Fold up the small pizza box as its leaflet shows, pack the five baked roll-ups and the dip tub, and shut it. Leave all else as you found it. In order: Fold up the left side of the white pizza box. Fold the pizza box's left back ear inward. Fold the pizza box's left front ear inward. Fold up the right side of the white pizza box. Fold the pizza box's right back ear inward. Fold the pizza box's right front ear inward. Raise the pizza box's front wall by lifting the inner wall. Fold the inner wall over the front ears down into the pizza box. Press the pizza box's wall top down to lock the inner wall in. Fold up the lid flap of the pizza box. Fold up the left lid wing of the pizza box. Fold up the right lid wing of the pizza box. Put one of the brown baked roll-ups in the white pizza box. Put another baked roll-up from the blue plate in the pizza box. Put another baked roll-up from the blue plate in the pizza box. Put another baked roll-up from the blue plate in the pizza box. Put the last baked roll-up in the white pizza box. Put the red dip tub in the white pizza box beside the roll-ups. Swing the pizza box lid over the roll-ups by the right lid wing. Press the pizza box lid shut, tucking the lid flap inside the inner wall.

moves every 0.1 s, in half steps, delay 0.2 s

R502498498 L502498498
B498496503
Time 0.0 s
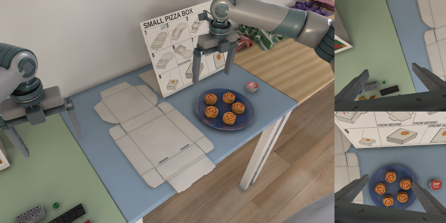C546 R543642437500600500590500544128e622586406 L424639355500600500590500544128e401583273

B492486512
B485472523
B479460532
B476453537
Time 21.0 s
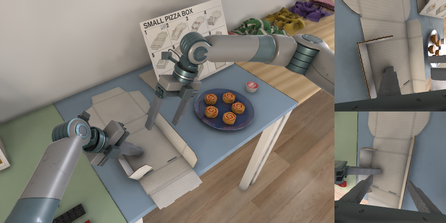C546 R499649383469593479577538552100e603599410 L481668371554576536563435541000e443617261

hold
hold
R501510532502500498460
R500518565502500498460
R502528597501500496460
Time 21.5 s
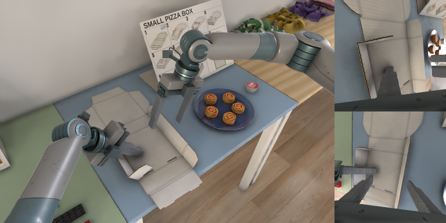C546 R501649384471594481578535552100e603597410 L481668371554576536563435541000e443617261

R500532609503500495460
R492542613503500495460e472510490
R479550605504500497480
R462560587
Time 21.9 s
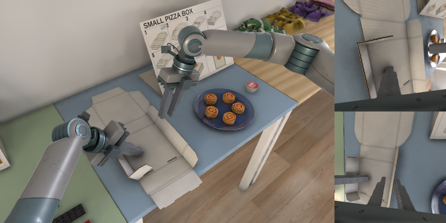C546 R500653399474595482579532553020e603599410 L481668371554576536563435541000e443617261

R447566563504500499500
R439548524
R436522490
R439494461
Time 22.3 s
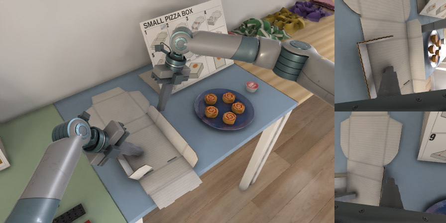C546 R494663415475595482579531553000e594603406 L481668371554576536563435541000e443618261

R446482444502502502500
R468478426497502507500e491496495
R492478416494500511500e529502518
R526484421490500514500e563514536
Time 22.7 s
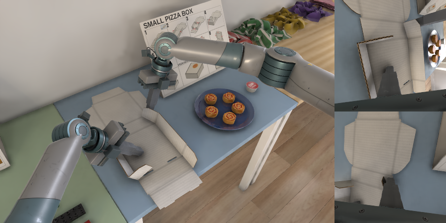C546 R484665411475596483579530553000e582603399 L481668371554576536563435541000e443618261

R546492432490500514500e573520541
R557504452
R558510470
R552514485
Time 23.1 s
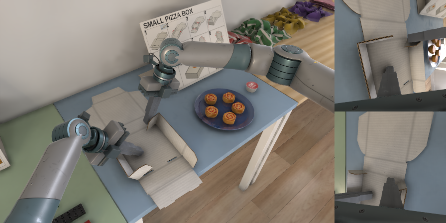C546 R485662396469593480577537552000e591604404 L481668371554576536563435541000e443617261

R542514495
R530508487
R518498473
R503480455
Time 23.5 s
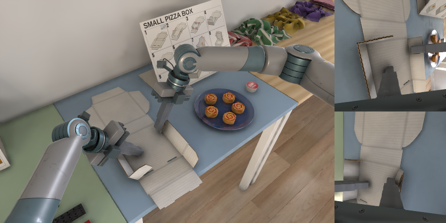C546 R494664393467592479576539551000e602607409 L481668371554576536563435541000e443618261

R492458449
R506430461e494458501
R531418479
R560442484502500498500
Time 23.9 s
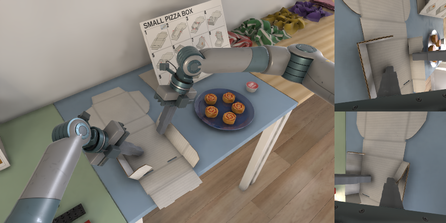C546 R496661386467592479576539551000e602606409 L481668371554576536563435541000e443618261

R578484479503500493500
R594516468505498491500
R605528461504498489500
R606538452504500489500
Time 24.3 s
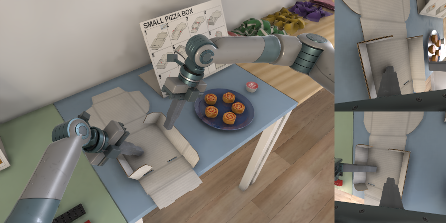C546 R504651382468593480577538552000e608599412 L481668371554576536563435541000e443618261

R594548442504500489500e546510511
R568562432
R539564427
R499548433
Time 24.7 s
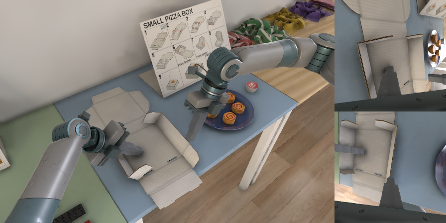C546 R522657373473595483579531553000e619600414 L481668371554576536563435541000e443618261

R467520445
R441496459
R428482471
R421478499495500507500
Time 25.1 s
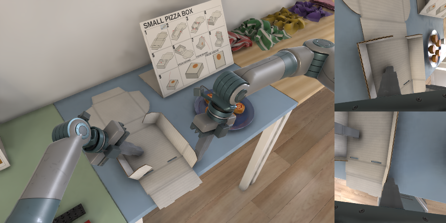C546 R524666362475595484579530553000e615605413 L481668371554576536563435541000e442618261

R421478527492500511500
R436484553490500516500
R456492566492500513500e515512504
R479504570
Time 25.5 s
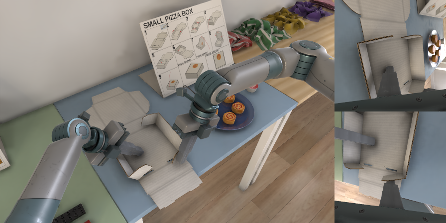C546 R511663360473595482579533552000e605604410 L481668371554576537563434541000e443618261

R496510565499500506500
R508514551
R513512540
R501506532
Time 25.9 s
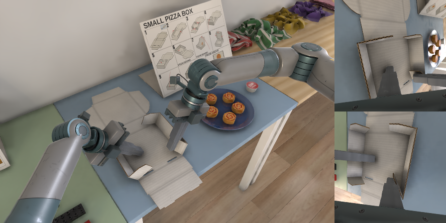C546 R505663372468592478576539551000e608606411 L481668371554576537563435541000e443618261

R484498527
R460480519
R447462509 L506516499
R462444504 L506490499
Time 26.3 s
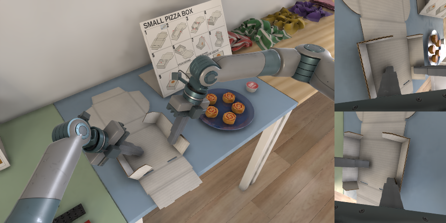C546 R505664378467592478576540551000e610608412 L481668371554576537563435541000e443618261

R487438504 L506466499
R503454506 L506462499
R506474501
hold
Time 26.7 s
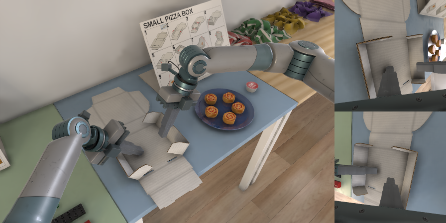C546 R498656380467592478576540551000e604603410 L481667371554576536563435542000e442617262

hold
R502500500
hold
hold
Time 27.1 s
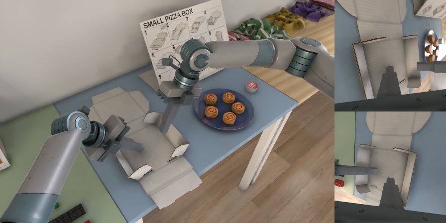C546 R498653380467592478576540551000e604601410 L481663371554576536564435542000e442615262

hold
R504498497
hold
hold
hold
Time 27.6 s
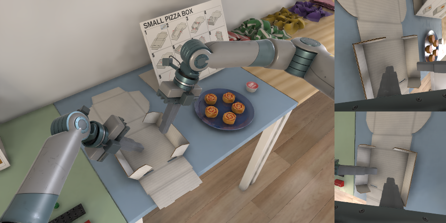C546 R498653380467592478576540551000e604601410 L481663371554576536564435542000e442615262

R519476491510488498540 L498480498498500502540
R536456482517476495540e500454500 L494462499496500503540e501492508
R547444466523468494535 L490446502497500505540e499464516
R549450455525466494500 L488442504495500505540
R538468457525464494500 L487438508495500507540
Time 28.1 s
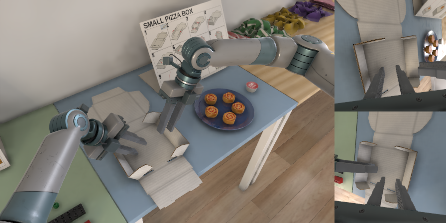C546 R501650379469593481573536558040e604598410 L481661371553577535564436543040e442614262

R527484465527462494500 L488440512493502507540
R519498467527464494500 L488452516491502510530
R519502465525464494500 L491468518488502512500
R520504458526464496500 L495482517484500517500
